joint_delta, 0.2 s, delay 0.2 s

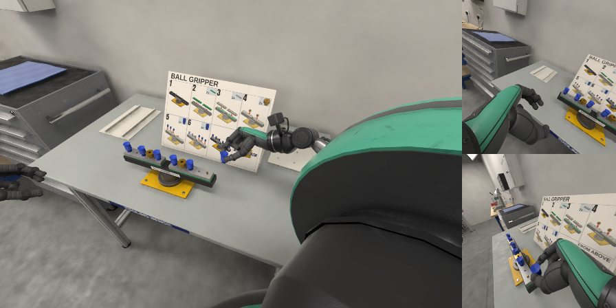R joints -40 39 35 127 80 -41 27, 381 -322 169, 32 70 -63, 93 -36 7, 7, tips 15 31 124, 16 61 125, 6 45 62, -10 43 56, -22 42 51. L joints 35 13 -6 78 61 -73 12, 588 93 183, -15 -75 -64, -98 20 0, 40, tips 15 -19 124, 24 -75 125, 7 -74 125, -10 -40 66, -22 -39 59. Torso joints 365. Base. Head -42 43. Camera 73 -55 567, 53 -49 -70, -67 -74 2

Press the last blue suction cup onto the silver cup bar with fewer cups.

R590549369448465534510493t502517495i502483494m500499501r500499500l500500500 L500500500501500500501501t500500500i500500500m500500500r500500500l500500500 B500500500 E501500
